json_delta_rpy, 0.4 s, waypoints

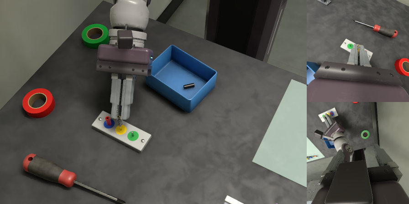R 405 -83 279, 0 0 -100, 0 -100 0, 94. L 512 69 49, 69 37 -62, 46 -89 0, 8. Camera 743 363 632, -41 -37 -84, -61 79 -5

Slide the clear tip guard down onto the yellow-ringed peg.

{"right": {"position": {"x": -0.1, "y": -0.2, "z": 0.0}, "rotation": {"roll": 0.0, "pitch": -0.1, "yaw": 0.0}}, "left": {"position": {"x": 2.7, "y": 0.7, "z": -5.5}, "rotation": {"roll": -0.1, "pitch": 0.5, "yaw": 0.0}, "grip": 0.06}}
